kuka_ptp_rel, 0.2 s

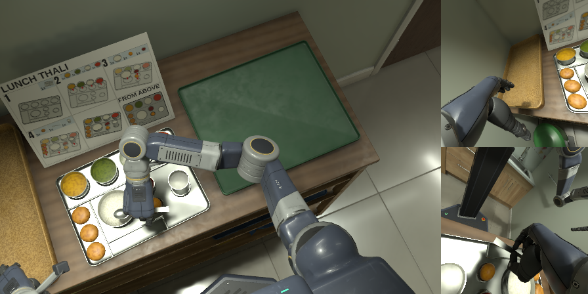R joints 13 68 -67 62 100 -101 -96, 453 -6 110, -1 8 -100, -81 59 5, 0, tips 17 34 107, 19 54 109, 7 45 63, -10 43 56, -22 42 51. L joints 65 60 -60 115 42 -100 38, 469 309 199, 0 0 -100, -97 -24 0, 96, tips 15 12 123, 21 -106 124, 4 -106 125, -13 -107 122, -28 -104 102. Torso joints 600. Base. Camera 121 19 1369, 26 -22 -94, -64 -77 0

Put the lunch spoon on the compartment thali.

R: PTP_REL {A1 -4.38, A2 2.08, A3 -1.57, A4 -4.47, A5 2.04, A6 -2.70, A7 -6.64}
R: GRIP(0.2)
L: PTP_REL {A1 -0.18, A2 0.31, A3 0.29, A4 -0.02, A5 0.27, A6 -0.26, A7 0.11}
SET_torso({t1 -1.9})
